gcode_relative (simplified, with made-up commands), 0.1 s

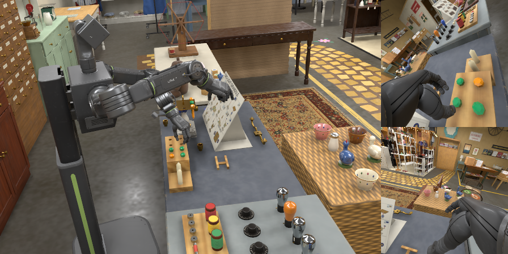R 501 -360 398, 21 44 -87, 90 -44 0, 53, tips 12 -5 104, 12 84 105, 5 37 62, -8 34 55, -18 33 50. L 386 -155 136, 0 0 -100, -51 86 0, 33, tips 13 -17 104, 20 -62 105, 5 -62 105, -9 -34 56, -18 -32 50. Base. Camera -21 -1568 961, 27 84 -46, 94 -34 -7

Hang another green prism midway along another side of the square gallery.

T1 G91 G1 X0.0 Y0.0 Z0.0 A0.0 B0.0 C0.0 S52.7
T2 G91 G1 X-0.5 Y0.4 Z-5.3 A0.0 B0.0 C0.0 S32.9
